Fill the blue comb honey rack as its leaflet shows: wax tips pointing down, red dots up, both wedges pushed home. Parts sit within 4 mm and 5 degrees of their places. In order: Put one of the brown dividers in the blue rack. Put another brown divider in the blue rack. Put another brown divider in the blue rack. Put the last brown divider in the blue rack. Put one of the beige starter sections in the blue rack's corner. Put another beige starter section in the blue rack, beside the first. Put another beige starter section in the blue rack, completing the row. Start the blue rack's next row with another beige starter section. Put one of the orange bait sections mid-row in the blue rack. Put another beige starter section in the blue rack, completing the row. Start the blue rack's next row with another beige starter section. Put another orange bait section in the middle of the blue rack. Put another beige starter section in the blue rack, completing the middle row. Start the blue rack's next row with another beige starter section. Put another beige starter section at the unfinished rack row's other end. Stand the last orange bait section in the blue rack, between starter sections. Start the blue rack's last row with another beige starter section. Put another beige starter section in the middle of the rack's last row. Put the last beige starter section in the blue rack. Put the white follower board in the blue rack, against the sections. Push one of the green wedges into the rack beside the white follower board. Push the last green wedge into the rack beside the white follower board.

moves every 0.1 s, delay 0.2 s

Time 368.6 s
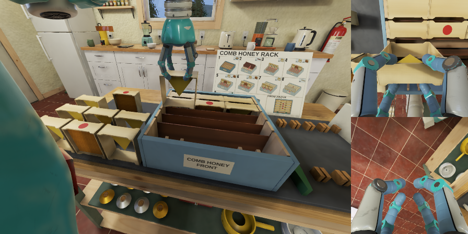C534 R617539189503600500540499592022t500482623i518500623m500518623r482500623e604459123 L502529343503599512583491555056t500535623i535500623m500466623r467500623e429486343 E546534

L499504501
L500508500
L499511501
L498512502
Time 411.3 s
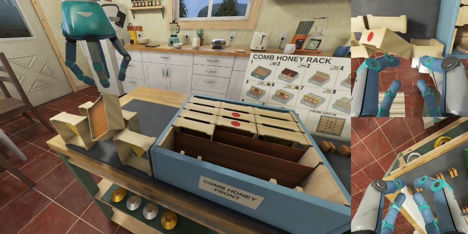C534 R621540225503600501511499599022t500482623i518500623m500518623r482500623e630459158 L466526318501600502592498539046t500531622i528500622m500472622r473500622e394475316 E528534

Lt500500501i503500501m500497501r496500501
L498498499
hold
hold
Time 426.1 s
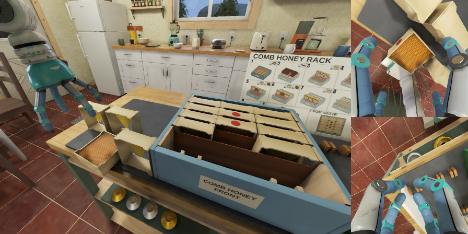C534 R621539225503600501511499599022t500482623i518500623m500518623r482500623e629459158 L432549323519598499544492590125t500569623i569500623m500431623r431500623e369459291 E528534

Lt500502500i510500496m500498500r488500495
Lt500503500i520500490m500497500r480500491
Li522500487r482500490
Lt500502500i516500490r487500492
Li510500493r490500492
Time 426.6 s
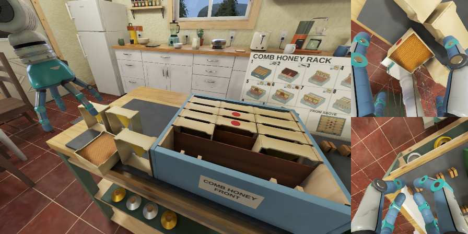C534 R621539225503600501511499599022t500482623i518500623m500518623r482500623e629459158 L433549323519598499544492590126t500572623i586500616m500428623r414500616e369459291 E528534

Li505500496r493500495
hold
Lt500496500m500503500
L500502499t500496501i499500500m500506502r501500501
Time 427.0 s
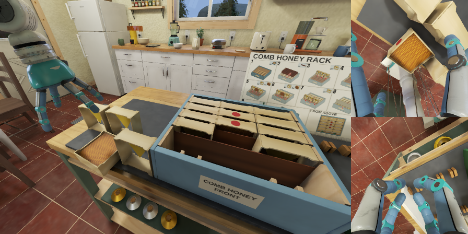C534 R621539225503600501511499599022t500482623i518500623m500518623r482500623e629459158 L433549323519598499544492590126t500573623i596500609m500427623r404500609e369459291 E528534

L500506499t500497500i501500499m500503500r500500499
L501512499t500498501i501500499m500505501r501500500
L501519499t500501499i503500497m500498499r499500499
L500526499t500497501i502500498m500504501r500500501
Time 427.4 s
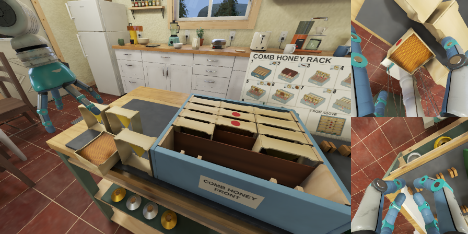C534 R621539225503600501511499599022t500482623i518500623m500518623r482500623e629459158 L433552323519598499544492590123t500569624i594500611m500432624r405500609e369461292 E528534

L500530500t500501499i503500497m500497499r499500500
L500531499
L499529499m500497499e504519507
L499523500e504515507
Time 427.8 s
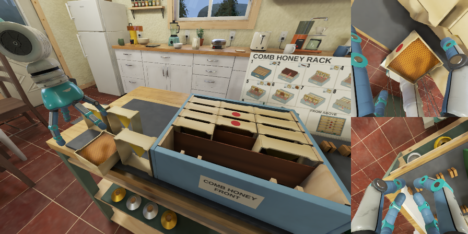C534 R621539225503600501511499599022t500482623i518500623m500518623r482500623e629459158 L433565322519598499544492589124t500569624i593500611m500432624r404500609e370472295 E528534

Re500501501 L500518500e503515503
L500516499
L500515499
L500515499
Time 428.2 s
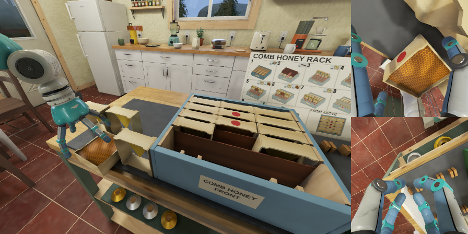C534 R621539225503600501511499599022t500482623i518500623m500518623r482500623e629459158 L433575322519598499544492589126t500570623i593500611m500431623r404500609e372478297 E528534

L500514500
L500510500
L499506500
L500503499
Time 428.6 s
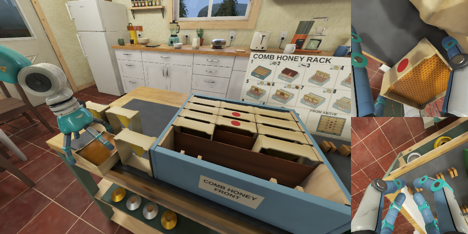C534 R621539225503600501511499599022t500482623i518500623m500518623r482500623e629459158 L433581323519598499544492590126t500570623i593500611m500431623r404500609e372483298 E528534

hold
hold
Lt500495500i503500497m500504500
Lt500487500m500511500
Lm500511500
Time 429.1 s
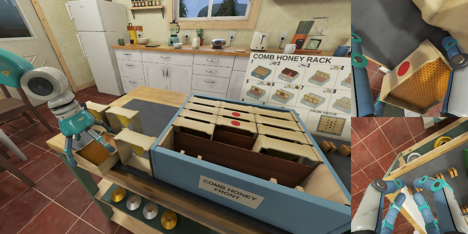C534 R621539225503600501511499599022t500482623i518500623m500518623r482500623e629459158 L433582322519598499544492589124t500569623i593500611m500431623r404500609e373484298 E528534

Lt500499501m500502501
Lt500499501i501500499m500504501r502500502
Li499500501m500505501r504500504
L500498500t500496500i498500502r505500504
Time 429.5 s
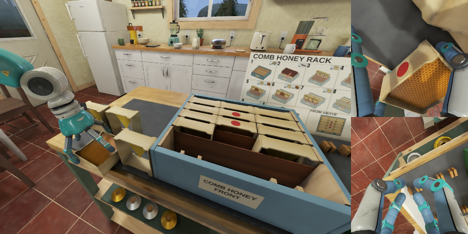C534 R621539225503600501511499599022t500482623i518500623m500518623r482500623e629459158 L433582322519598499544492590110t500561624i593500612m500438624r404500609e373484298 E528534

L500495500t500496500i498500502m500505500r505500504
L500491500500500502500m500505500r504500503
L500486500500500504500t500496500i498500501m500506500r505500503
L501481500500500504500t500496500r504500503
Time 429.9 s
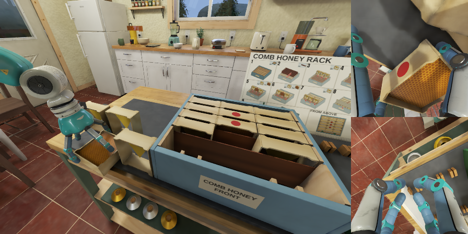C534 R621539225503600501511499599022t500482623i518500623m500518623r482500623e629459158 L433580322518598499544493590105t500559624i590500614m500441624r410500613e373483298 E528534

L500479500500500505500t500495500m500507501r504500503
L500479500500500505500r504500503
L500479500500500505500i503500498r502500501
L500479500500500505500
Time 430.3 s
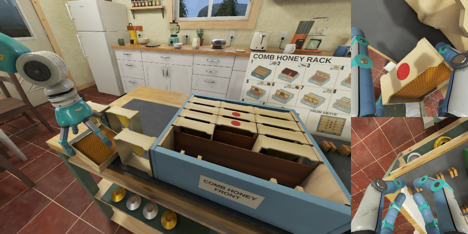C534 R621539225503600501511499599022t500482623i518500623m500518623r482500623e629459158 L433572323511599499544496590105t500558623i585500617m500441624r414500617e373479298 E528534

L501480500500500505500
L501480501500500505500m500508501r501500501
L500479500500500504500
L500478500500500503500
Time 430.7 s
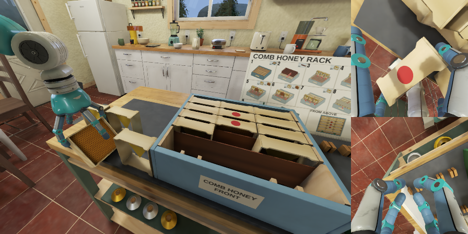C534 R621539225503600501511499599022t500482623i518500623m500518623r482500623e629459158 L433564323503600500544499590104t500558623i588500615m500441624r415500617e373475299 E528534

L500473500500500502500r500500499
L500468500r498500498
L499464499
L499461499r501500500
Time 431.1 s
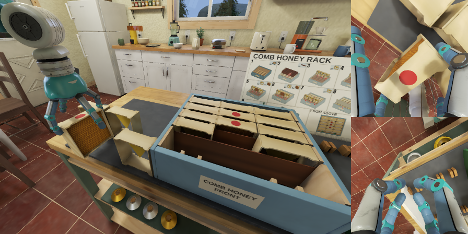C534 R621539225503600501511499599022t500482623i518500623m500518623r482500623e629459158 L433552323500600500544500590104t500558623i589500615m500441624r416500618e373468298 E528534

L500460500
L502462502
L506469507500503500500
L510477513500506500500
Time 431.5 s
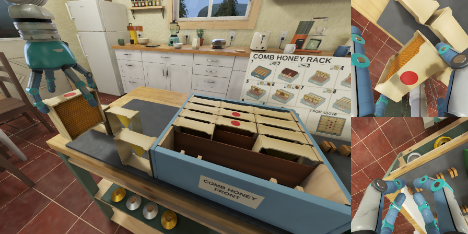C534 R621539225503600501511499599022t500482623i518500623m500518623r482500623e629459158 L433535323500600500544500590103t500558623i589500615m500442624r417500618e371458294 E528534

L515487521500511500500
L519494526500515500500
L523498529500516500500e519522526
L524499530500516500500e524520527
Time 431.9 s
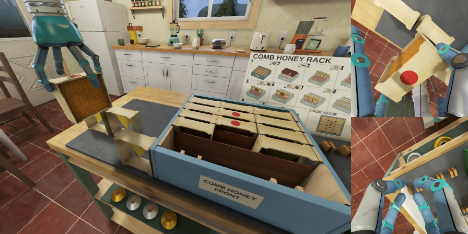C534 R621539225503600501511499599022t500482623i518500623m500518623r482500623e629459158 L440529331500600500558500582103t500558623i589500615m500442624r417500618e376464301 E528534

L524499530500516500500
L523499531501515500500
L523499531501515500500
L524499531501516500500
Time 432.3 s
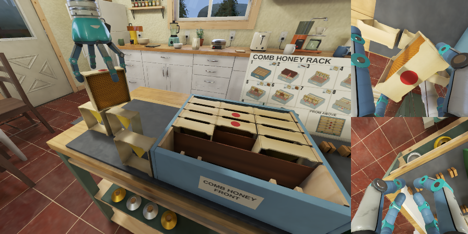C534 R621539225503600501511499599022t500482623i518500623m500518623r482500623e630459158 L450529345500600499576501565103t500559623i589500615m500442624r417500618e387473312 E528534

L524499530501516500500
L523499529501516500500
L520502526500516500500
L516507522500516500500
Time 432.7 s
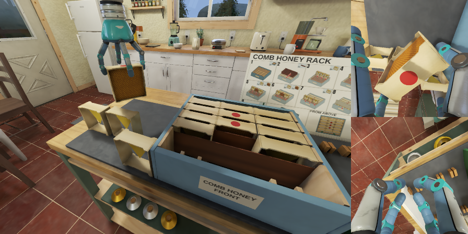C534 R621539225503600501511499599022t500482623i518500623m500518623r482500623e630459158 L461529359500600500589500545104t500559623i589500615m500441624r417500618e401478320 E528534

L513514517501510499500
L510521512
L505527506
L502530502
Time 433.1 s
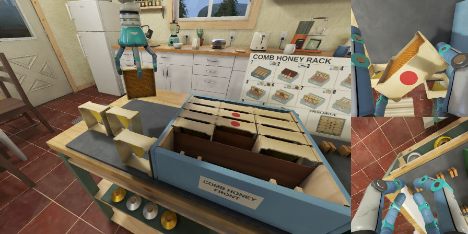C534 R621539225503600501511499599022t500482623i518500623m500518623r482500623e630459158 L467536367500600499595500531104t500559623i589500615m500441624r417500618e410482323 E528534

L500531500
L500531499
L499528499
L500524499
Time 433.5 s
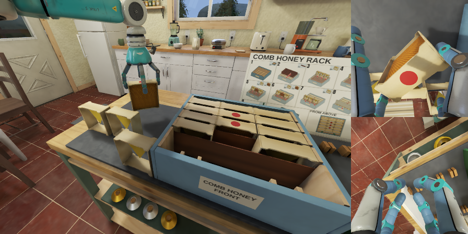C534 R621539225503600501511499599022t500482623i518500623m500518623r482500623e630459158 L468550368500600500595500531104t500559623i589500615m500441624r417500618e412489323 E528534

L500516499
L500509499
L499503499
hold
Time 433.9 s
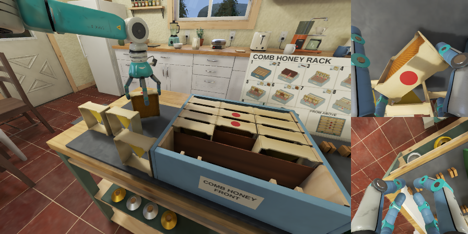C534 R621539225503600501511499599022t500482623i518500623m500518623r482500623e630459158 L468559368500600500595500531104t500559623i589500615m500441624r417500618e413493322 E528534

hold
hold
L500499500
L500501500
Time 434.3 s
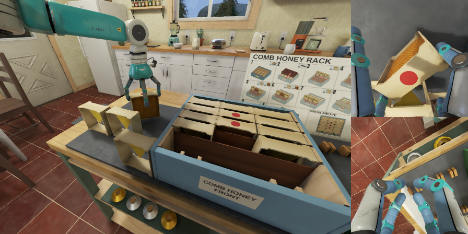C534 R621539225503600501511499599022t500482623i518500623m500518623r482500623e630459158 L468559368500600500595500531104t500559623i589500615m500441624r417500618e413493322 E528534

L500504499
L499506499
L500506499
L500506499
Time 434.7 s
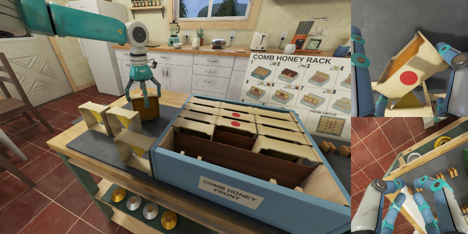C534 R621539225503600501511499599022t500482623i518500623m500518623r482500623e630459158 L468561368500600500595500531104t500559623i589500615m500441624r417500618e413494322 E528534

L500505499
Lm500505500
L499500499t500499500m500502500
Lt500501500m500499500
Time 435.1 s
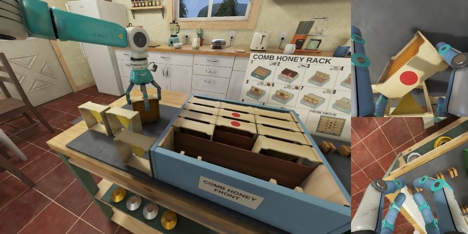C534 R621539225503600501511499599022t500482623i518500623m500518623r482500623e630459158 L468563368500600500595500531104t500559623i589500615m500441624r417500618e414495322 E528534

L500499500t500503500m500498500
Lt500504500m500497500
Lt500505500m500496500
Lt500506500i504500497m500494500r493500496
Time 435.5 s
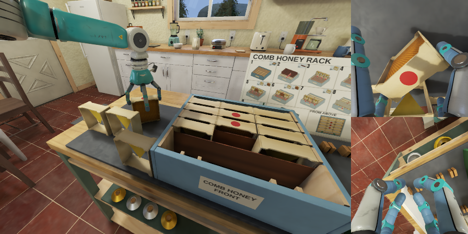C534 R621539225503600501511499599022t500482623i518500623m500518623r482500623e630459158 L468564368500600500595500531109t500562623i589500615m500439624r417500618e414495322 E528534

Li505500496r492500495
Li506500495r491500494
Lr492500494
L499497499i503500497
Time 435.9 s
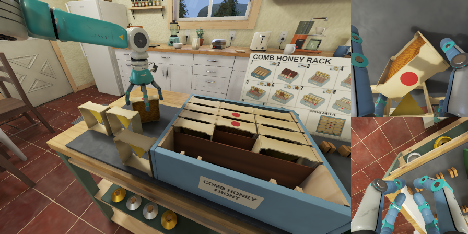C534 R621539225503600501511499599022t500482623i518500623m500518623r482500623e630459158 L468564368500600500595500531121t500567623i593500612m500433623r411500614e414495322 E528534

L499490499r495500496
L500483499i502500498
L500480500i503500497
L500481500
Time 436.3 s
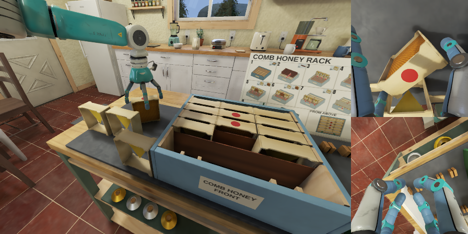C534 R621539225503600501511499599022t500482623i518500623m500518623r482500623e630459158 L468560368500600500595500531122t500568623i593500612m500433623r404500609e413493322 E528534

L500488500
hold
L499499499
hold
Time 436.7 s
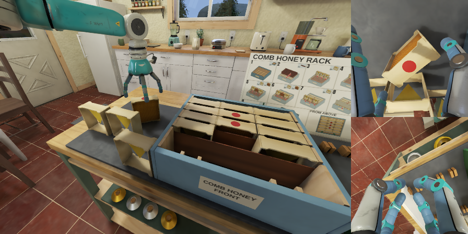C534 R621539225503600501511499599022t500482623i518500623m500518623r482500623e630459158 L468555368500600500595500531122t500568623i593500611m500433623r404500609e413491322 E528534

Li502500498
Lt500501500i499500501m500499500r503500503
Lt500502500i492500506m500497500r510500508
Lt500504500i485500509m500496500r519500512
Lt500504500i482500510m500496500r521500512
hold
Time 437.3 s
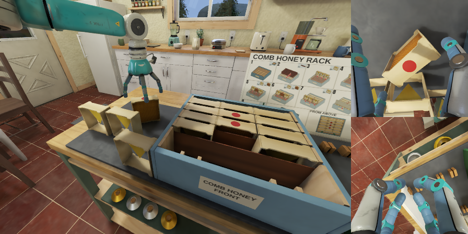C534 R621539225503600501511499599022t500482623i518500623m500518623r482500623e630459158 L468555368500600500595500531126t500570623i587500616m500430623r412500615e412491322 E528534

Lr508500504
hold
hold
L500498500500495500500t500496500i495500500m500504500r506500501
L500499500500489500500t500488500i487500500m500512500r513500500
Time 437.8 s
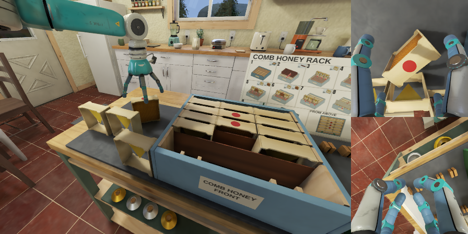C534 R621539225503600501511499599022t500482623i518500623m500518623r482500623e630459158 L468555368500600500595500531126t500573623i574500623m500428623r427500623e412491322 E528534

L500499499500484500500r512500500
L500499499500482500500t500490499i489500499m500510499r510500499
L499499499500482500500t500493500i489500500m500510500r511500500
L499499500500482500500t500494500i488500500m500511500r512500500
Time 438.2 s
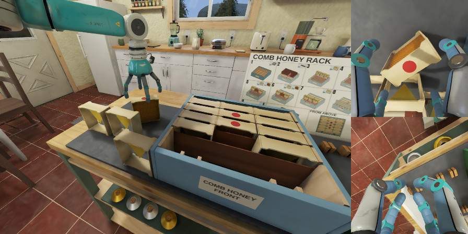C534 R621539225503600501511499599022t500482623i518500623m500518623r482500623e630459158 L468555368500600500588500548110t500562623i561500623m500439624r439500623e413491322 E528534

L499499500500481501500t500495500i487500500m500512500r512500500
L500499500500481501500t500495500i488500500m500511500r512500500
L500498499500481500500t500493500i495500500m500510500r505500500
L500498499500482500500t500492500i495500500m500505500r505500500
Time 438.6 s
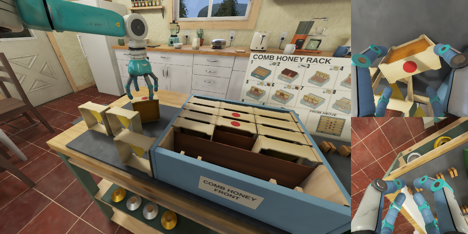C534 R621539225503600501511499599022t500482623i518500623m500518623r482500623e630459158 L468556368500600500570501571091t500554623i548500623m500451623r451500623e413492322 E528534

L499499500500484500500t500491500i497500500m500504500r504500500
L500499500500487500500t500499500i499500500m500501500r501500500
L500499499501493500500t500495500i486500498m500514498r514500498
Lt500497500i498500500m500501500r501500500
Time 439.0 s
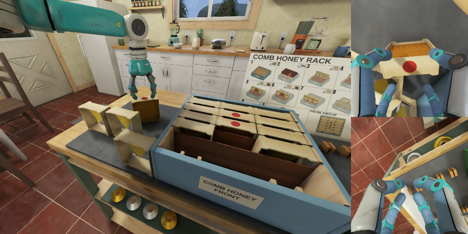C534 R621539225503600501511499599022t500482623i518500623m500518623r482500623e630459158 L468556368500600500550500587075t500545623i543500623m500457623r457500623e413493322 E528534

L499499500500500500500t500492499i491500499m500509499r509500499
Lt500497500i505500501m500495501r495500501
Lt500499500m500496500
L500498499
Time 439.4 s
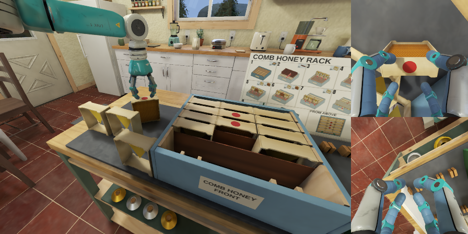C534 R621539225503600501511499599022t500482623i518500623m500518623r482500623e630459158 L468556368500600500546500589063t500541623i536500623m500464623r464500623e413493322 E528534

hold
hold
L499501499
L499504499
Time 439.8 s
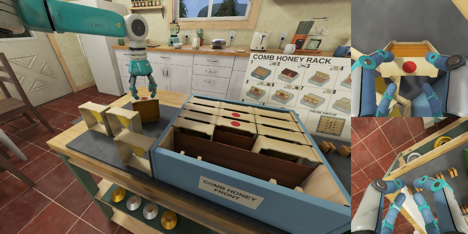C534 R621539225503600501511499599022t500482623i518500623m500518623r482500623e630459158 L468556368500600500546500589068t500541623i541500623m500459623r459500624e413493322 E528534

L499508499
L500510499
L500508499
L500505499
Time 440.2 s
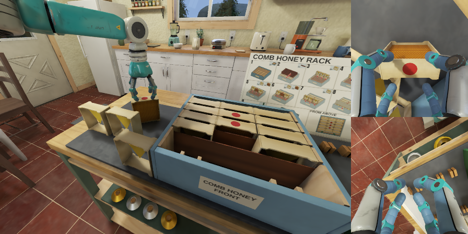C534 R621539225503600501511499599022t500482623i518500623m500518623r482500623e630459158 L467559368500600500546500589068t500541623i541500623m500459623r459500624e413494322 E528534

L499502499
hold
hold
Lt500496500i496500500m500504500r505500500
